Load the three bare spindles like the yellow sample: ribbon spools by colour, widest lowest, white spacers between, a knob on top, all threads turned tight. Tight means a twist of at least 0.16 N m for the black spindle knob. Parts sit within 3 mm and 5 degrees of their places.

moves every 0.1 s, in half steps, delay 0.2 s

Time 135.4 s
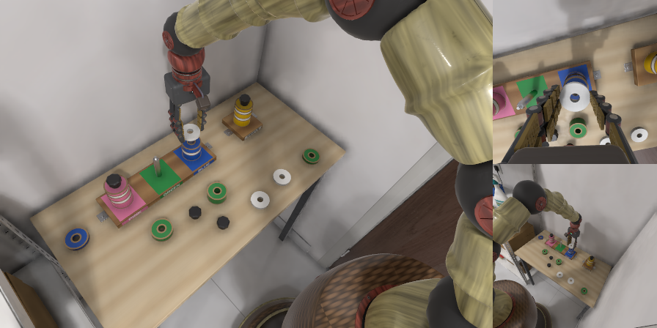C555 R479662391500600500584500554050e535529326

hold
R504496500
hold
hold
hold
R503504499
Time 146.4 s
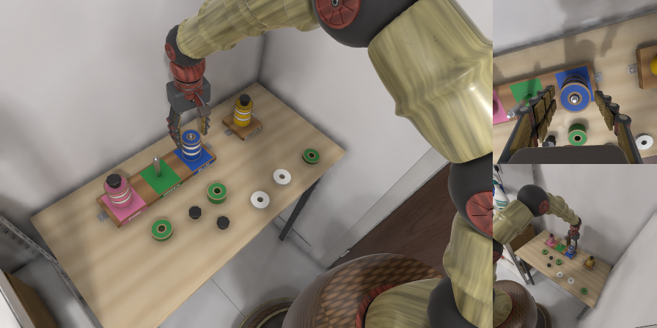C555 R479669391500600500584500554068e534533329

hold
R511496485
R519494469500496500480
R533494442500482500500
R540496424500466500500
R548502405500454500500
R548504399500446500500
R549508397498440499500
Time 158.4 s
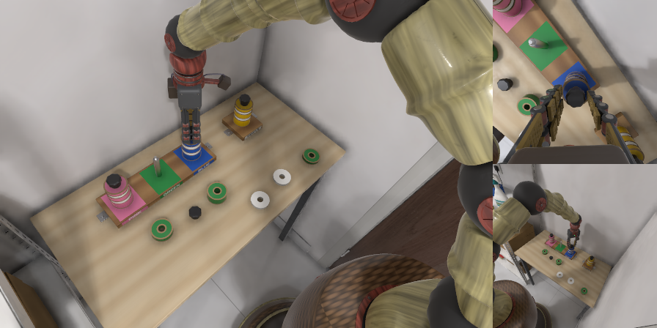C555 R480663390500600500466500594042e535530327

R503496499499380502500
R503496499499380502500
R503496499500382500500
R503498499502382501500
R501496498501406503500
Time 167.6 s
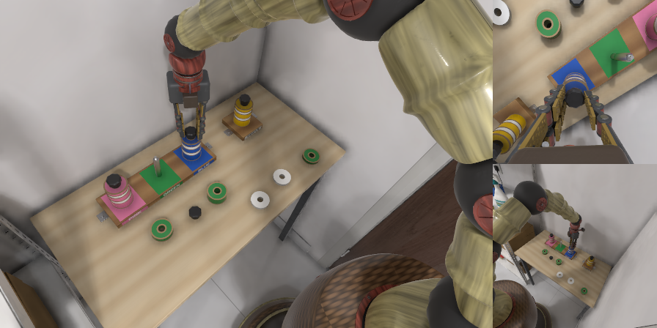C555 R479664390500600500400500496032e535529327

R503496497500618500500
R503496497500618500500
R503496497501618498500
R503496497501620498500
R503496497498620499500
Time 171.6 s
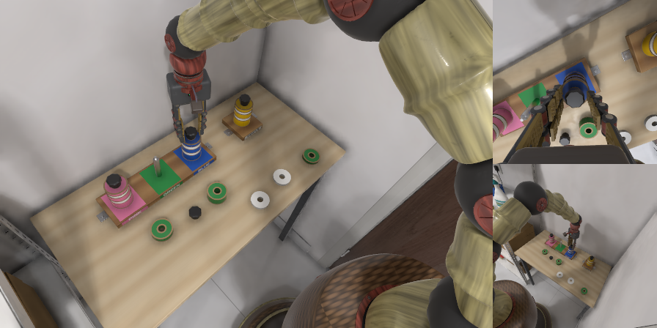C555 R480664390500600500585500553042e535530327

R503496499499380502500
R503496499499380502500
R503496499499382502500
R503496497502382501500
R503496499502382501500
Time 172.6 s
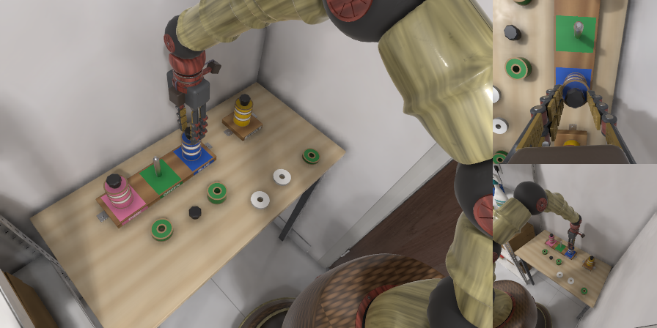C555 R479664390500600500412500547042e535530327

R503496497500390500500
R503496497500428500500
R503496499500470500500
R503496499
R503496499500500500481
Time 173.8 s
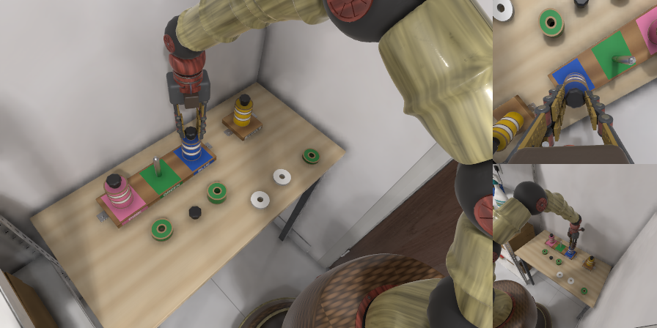C555 R479664390500600500403500475032e535530327

hold
hold
R503496499499508502500
R503496499500546500500
R503496499500590500500
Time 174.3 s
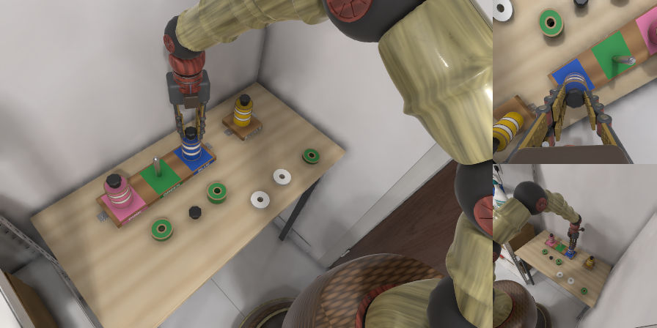C555 R479664390500600500403500477032e535530327

R503496499500614500500
R503496499500618500500
R503496499500618500500
R503496499500618500500
R503496499501618498500
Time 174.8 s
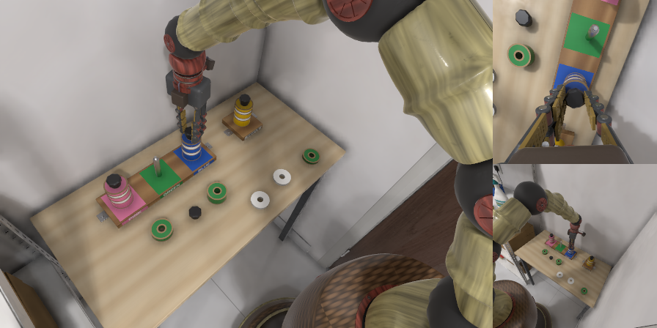C555 R479664390500600500422500563032e535530327

R503496497501620498500
R503496497500620500500
R503496497500618500500
R503496497500618500500
R503496497498620499500
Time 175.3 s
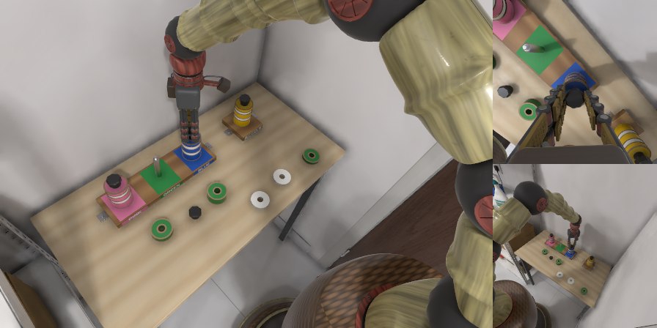C555 R479664391500600500515500599032e535530327

R503496497498620499500
R503496497498618499500
R503496497498618499500
R503496497498620499500
R503496497498620499500
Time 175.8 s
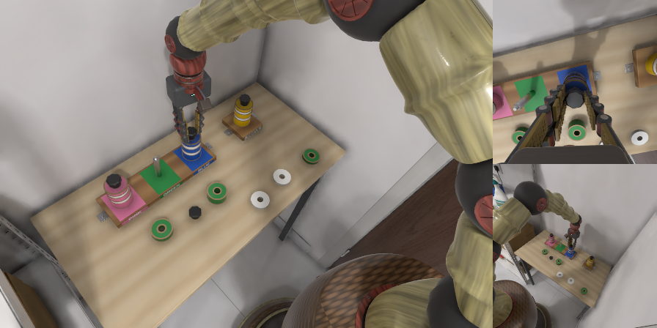C555 R479664391499600500593500536032e535530327

R502496496498618499500
R502496496498618499500
R502496496498618499500
R502496496498620499500
R502496496498620499500
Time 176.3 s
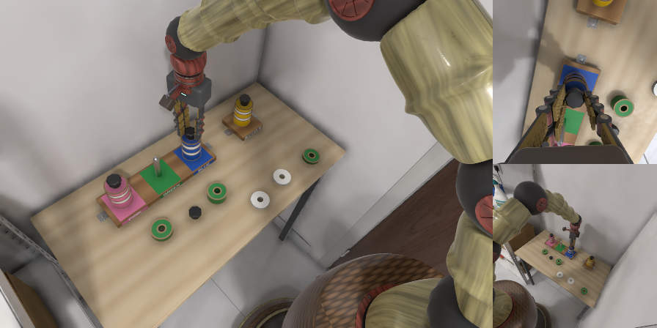C555 R480664391499600500578501437032e535530327

R501496498498618499500
R501496498498610499510
R501496498498572499500
R501496498498530499500
hold
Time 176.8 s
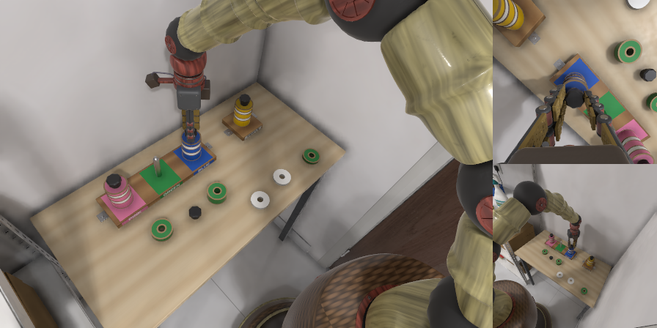C555 R480664390500600501497501400032e535530327

hold
hold
hold
hold
hold
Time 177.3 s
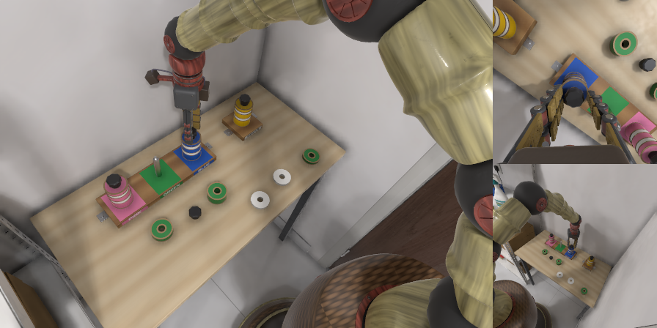C555 R479664390500600500494500400042e535530327

hold
R503496499500454500500
R503496499500408500500
R503496499499384502500
R503498497499382502500
R504496500499380502500
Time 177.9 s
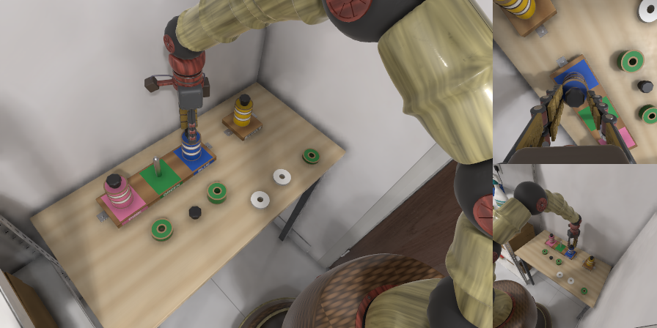C555 R479664390500600500544500410042e535530327

R503496499502380501500
R503496499502382501500
R503498497500382500500
R503496499500382500500
R503496499499382502500
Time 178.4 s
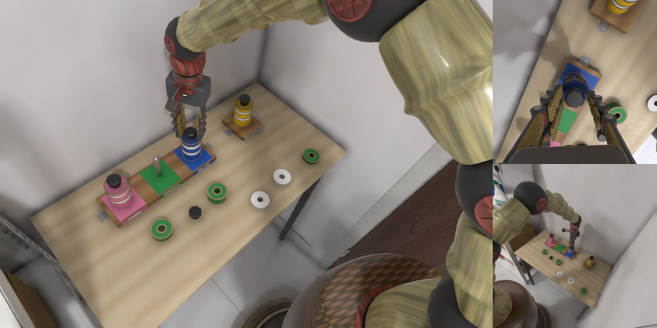C555 R480664390500600500600500493042e535530327

R503496499499382502500
R503496499500380500500
R503496499500380500500
R503496499500382500500
R503496499499382502500
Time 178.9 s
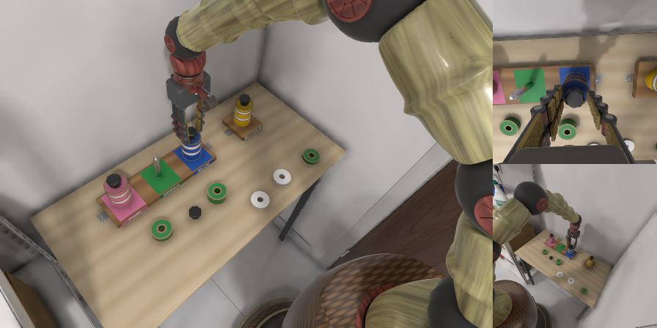C555 R479664390500600500556500583042e535530327

R503496499499382502500
R503496499501382503500
R503496499502382501500
R503496499502380501500
R503496499500380500500
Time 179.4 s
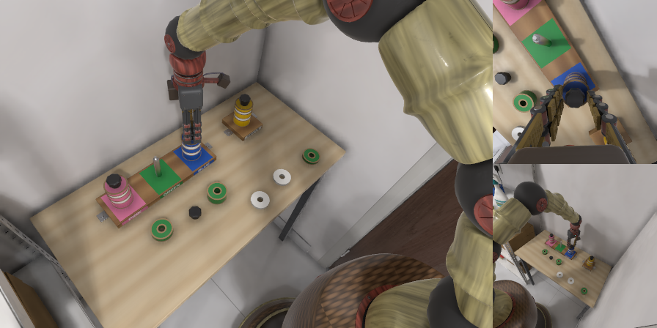C555 R480664390500600500456500590042e535530327

R503496499499382502500
R503496499499382502500
R503496497500382500500
R503496497500388500500
R501496498500428500500
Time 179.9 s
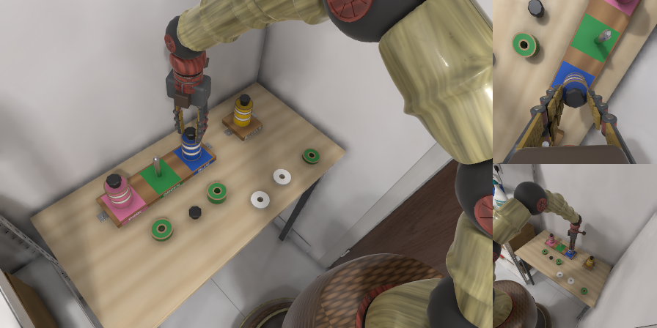C555 R480664390500600500400500507042e535530327

R503498499499470502500
hold
R504496500500500500481
hold
hold
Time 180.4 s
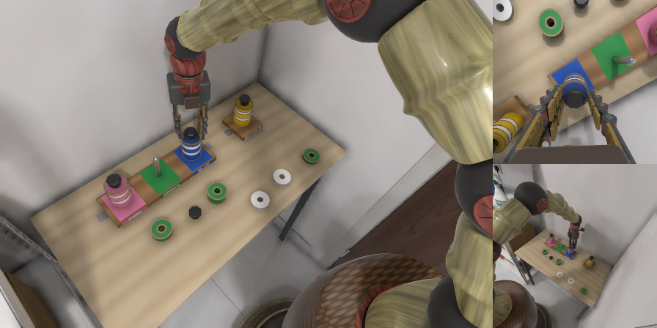C555 R480664390500600500403500475042e535530327

hold
hold
hold
hold
hold
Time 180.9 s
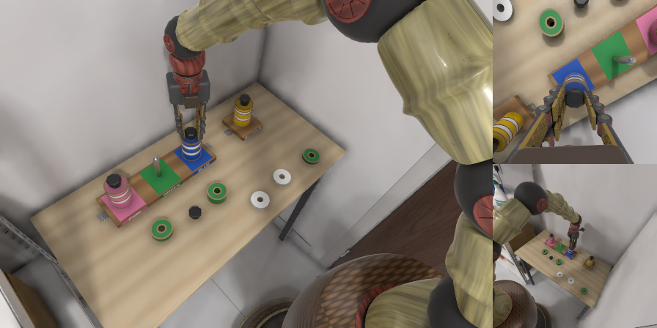C555 R479664390500600500403500475032e535530327

hold
hold
R503496499502508501500
R503496499502544501500
R503496499500586500500
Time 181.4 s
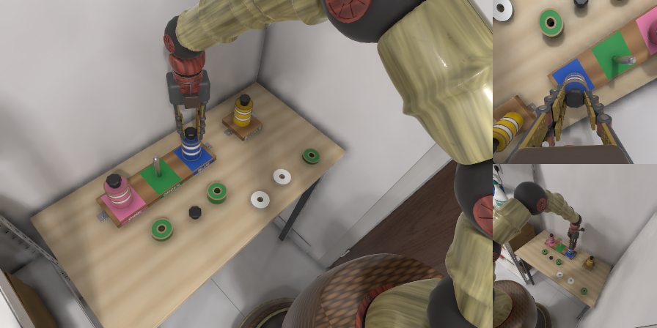C555 R479664390500600500403500477032e535530327

R503496499500608500500
R503496499500612500500
R503496499500612500500
R503496499500614500500
R503496497501614498500
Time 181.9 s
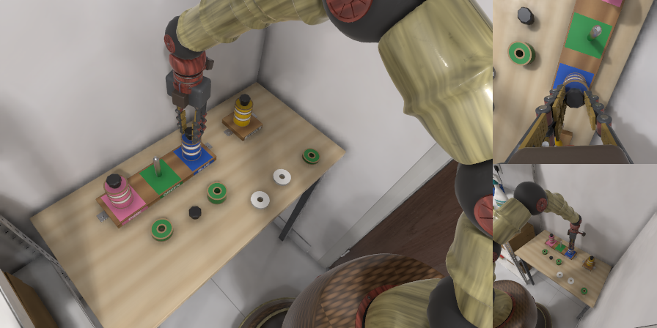C555 R479664390500600500419500559031e535530327

R503496497501614498500
R503496497500612500500
R503496497500612500500
R503496497498612499500
R503496497498614499500
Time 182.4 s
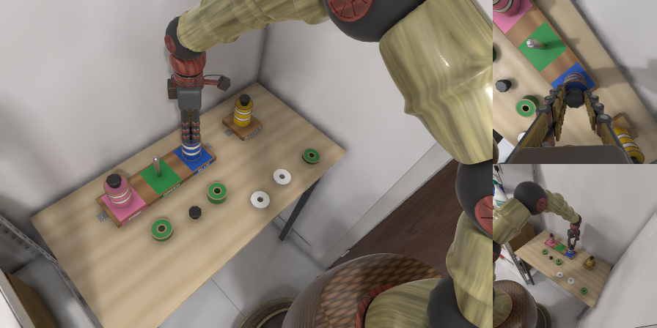C555 R479664391499600500506500600031e535530327

R503496497500614500500
R503496497498614499500
R503496497498612499500
R503496497498612499500
R503496497498614499500
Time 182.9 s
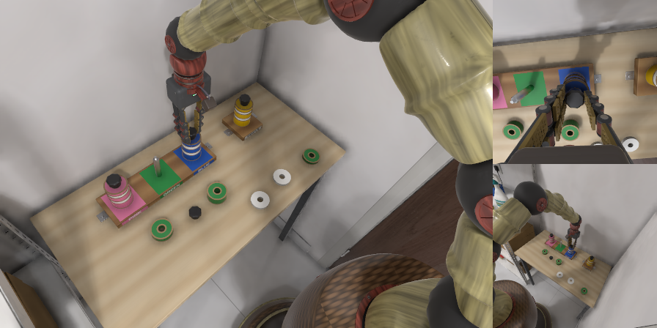C555 R479664391500600500587500549031e535530327

R503496497498614499500
R502496496498614499500
R502496496498612499500
R502496496498612499500
R502496496498614499500
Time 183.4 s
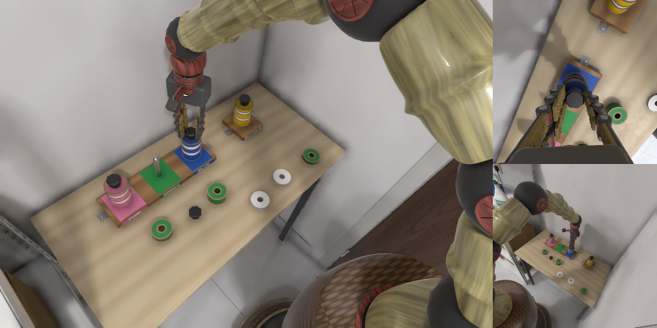C555 R480664391499600500589501454031e535530327

R502496496498614499500
R501496498498614499500
R501496498498612499500
R501496498498612499500
R501496498498614499500
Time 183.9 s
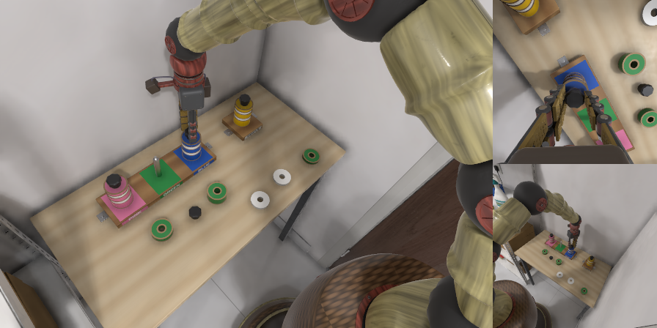C555 R480664390500600501510501400031e535530327

R503496499498608499510
R503496497500574500500
hold
R503496497
hold
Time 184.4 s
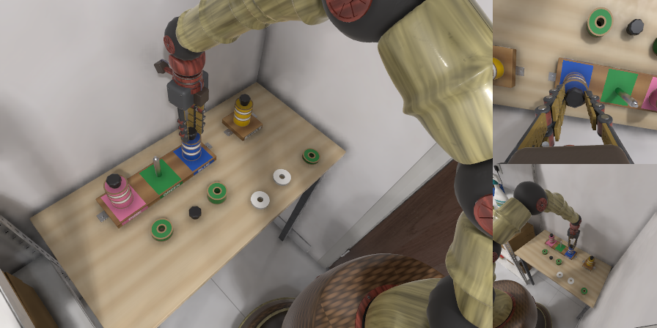C555 R479664390500600500444500417037e535530327

hold
hold
hold
R506490496
R511484494500498500500
R518474492500480500500
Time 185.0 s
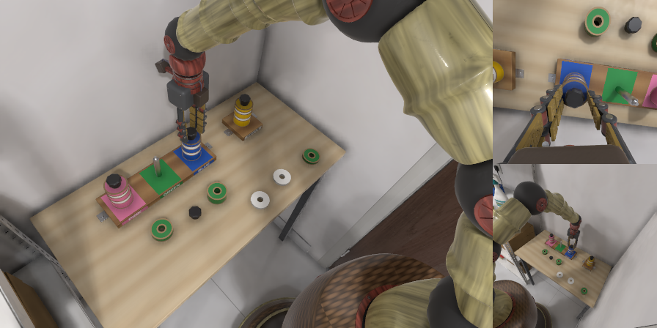C555 R480664390500600500443500418042e535530327

R524468488500458500500
R531464478499440502500
R538466466499432502526
R543478453500428500500
R543492444500424500500
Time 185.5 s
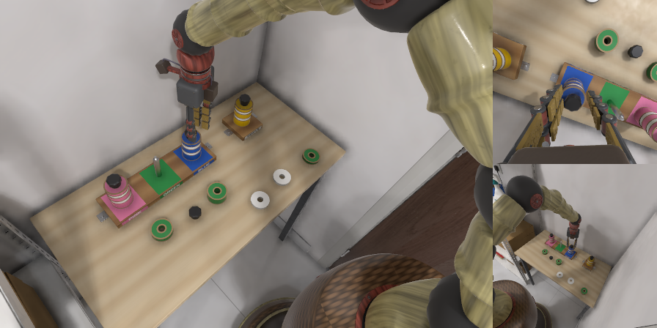C555 R486657386499600500477500403042e541522322

R538508440498420499500
R530520443498416499500
R527532446500414500500
R526540448500414500500
R524544452500416500500
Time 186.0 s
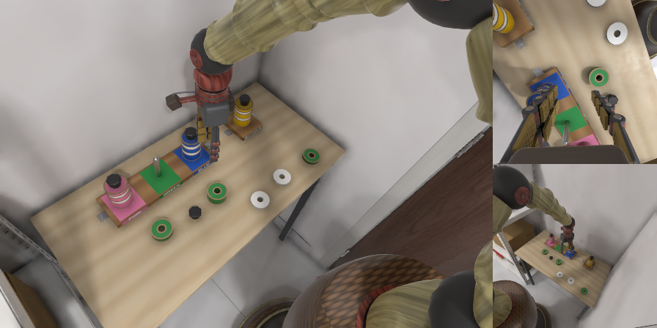C555 R494661372500600500547500412066e545518315

R520550456500416500500
R515552463500418500500
R513552469500422500500
R510544476500426500500
R509538484500430500500
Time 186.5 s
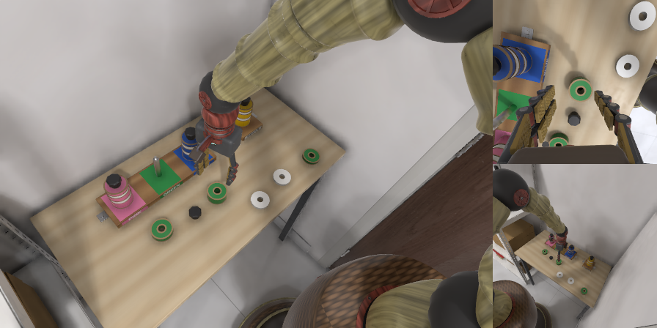C555 R498674362500600500594500465068e542521314

R506526490499436502500
R504516495499444502500
R503506497500466500500
hold
hold
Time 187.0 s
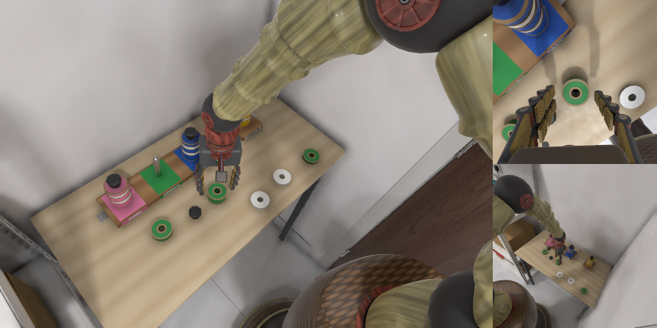C555 R499681359500600500599500516068e540524316

hold
R503506499
R504516500
R504528500
R503532499
R503528497
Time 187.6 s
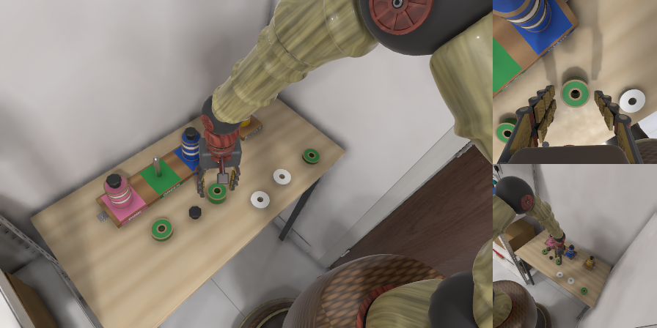C555 R500684359500600500599500516068e539527318

R503520497
R503508499
hold
hold
R503496499500500500474
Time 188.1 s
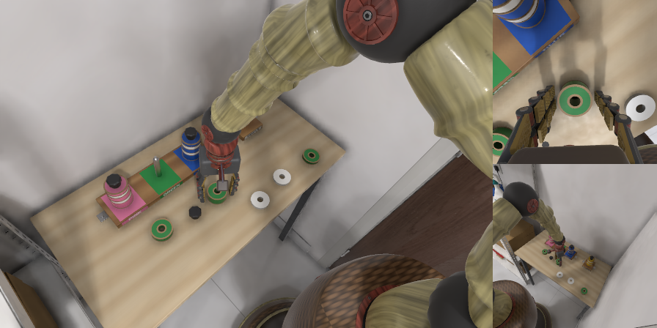C555 R500690359500600500599500516068e537530320

hold
hold
hold
hold
hold
hold
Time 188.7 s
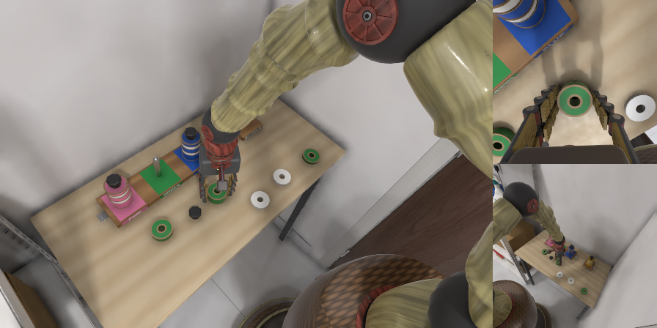C555 R500690359500600500599500516054e537530320

hold
hold
hold
R500484500
R493468501499498502500
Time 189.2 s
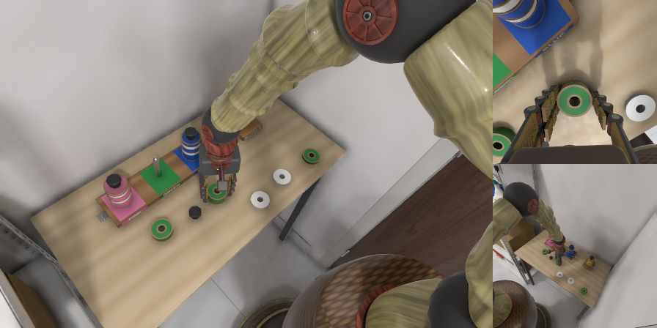C555 R500690359500600500599500516053e537530320

R481446505499494502500
R468430509500488500500
R452420512500482500500
R441420517500480500500
R431422521500480500500
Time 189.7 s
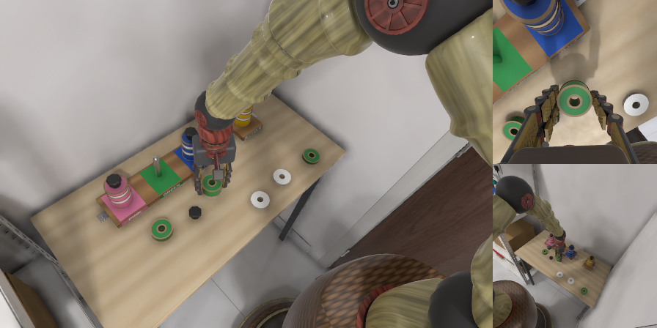C555 R493677361500600500597500523053e539524315

R426430521500480500500
R419440523499480502500
R415452523499478502500
R415472523499478502500
R422492520500480500500
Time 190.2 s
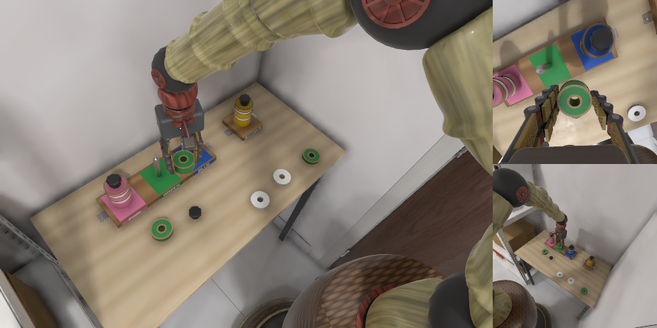C555 R473661367500600500591500541053e533522314

R442506515502482501500
R463506511501486503500
R483502504501492503500
hold
R503496499
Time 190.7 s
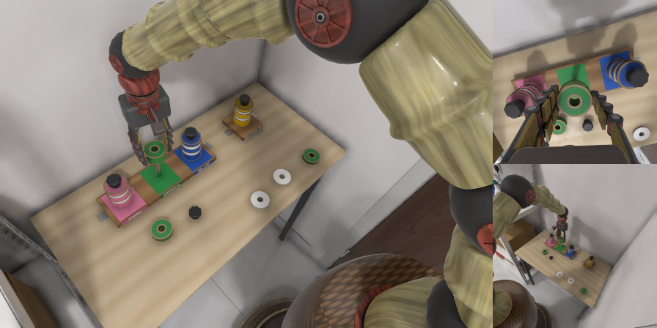C555 R459662370500600500585500553053e526529317

hold
hold
R502504501
R503512499
R503518499
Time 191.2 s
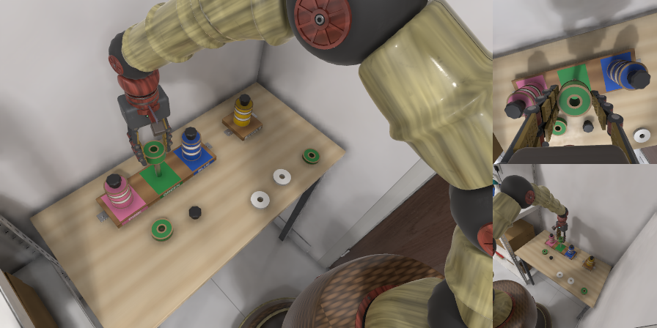C555 R459662370500600500585500553053e525529317

R503518499
R503522499
R503530497
R503542497
R503554499
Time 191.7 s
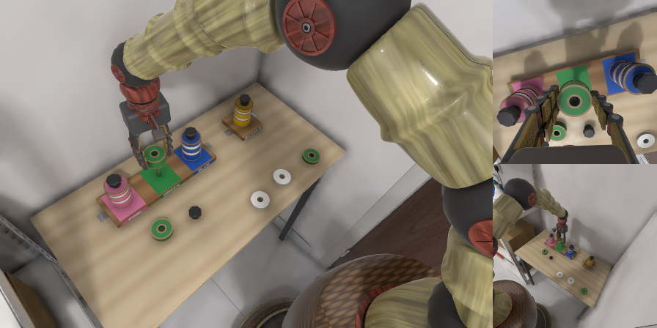C555 R459668370500600500585500553053e523533318

R503560499
R503556499
R503540499
R503526499501498503514
R503512499
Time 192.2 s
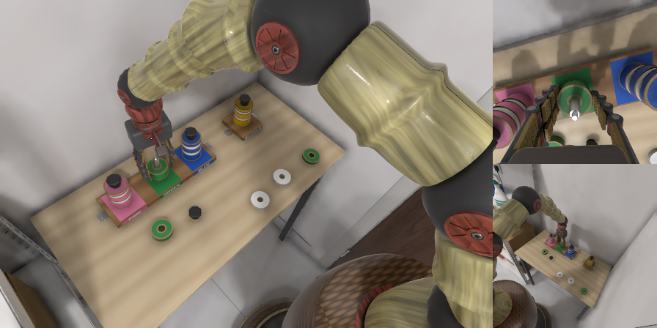C555 R459683370500600500585500553053e519541322

R503502499500500500500
R503496499
hold
hold
hold
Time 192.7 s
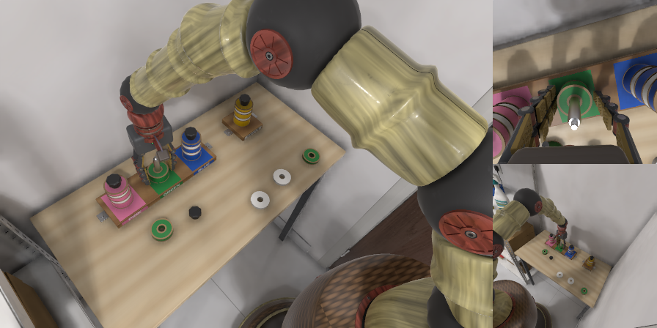C555 R459685370500600500584500554068e519542322

hold
R511494485
R525492467500500500497
R548486446
R569480438
R593476448
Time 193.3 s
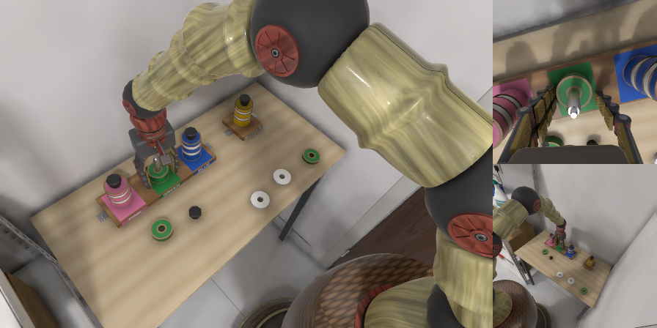C555 R463684365500600500584500554068e521538319

R609474467
R617474484
R619476491
R621478496
R622480499
